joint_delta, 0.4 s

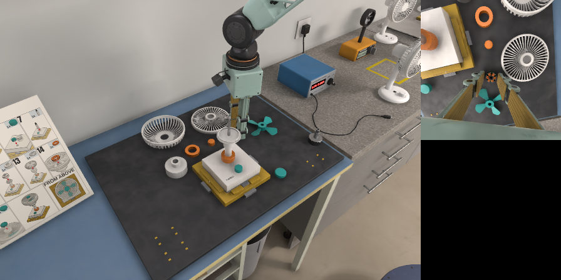R joints 67 46 89 0 45 134, 369 -791 40, 0 0 -100, -35 -94 0, 42. Torso joints 53. Camera 850 -235 689, -40 -60 -69, -82 57 -2

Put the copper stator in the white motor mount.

R500500500500500500488
